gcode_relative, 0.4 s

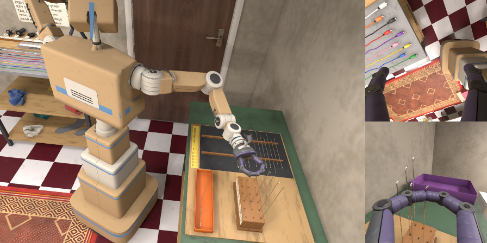R -89 -827 267, -72 -69 0, -69 72 1, 0, tips 0 -7 130, 0 4 131. L 349 467 245, 0 0 -100, -1 -100 0, 126, tips 0 75 146, 0 -74 147. Base. Camera -744 -770 1030, 68 28 -68, 46 -88 9

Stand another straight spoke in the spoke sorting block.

T1 G91 G1 X0.0 Y0.0 Z0.0 A0.0 B0.0 C0.0 S12.3
T1 M100 (thumb) 0.0 -9.5 0.7
T1 M100 (index) 0.0 11.8 0.7
